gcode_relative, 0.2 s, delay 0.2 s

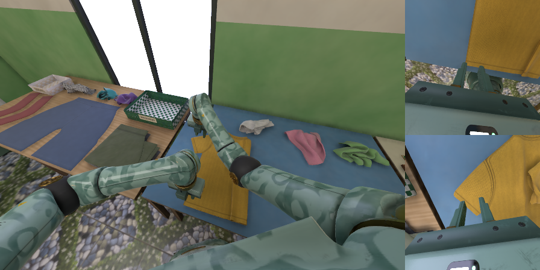R 589 -123 859, 14 -3 -99, -55 -83 -5, 30. L 315 -9 854, -1 1 -100, -54 -84 0, 26. Base. Head -14 49. Camera 140 -18 1378, 64 -16 -75, -25 -97 0

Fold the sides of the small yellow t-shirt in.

M100 (base) 7.1 10.3 0.0
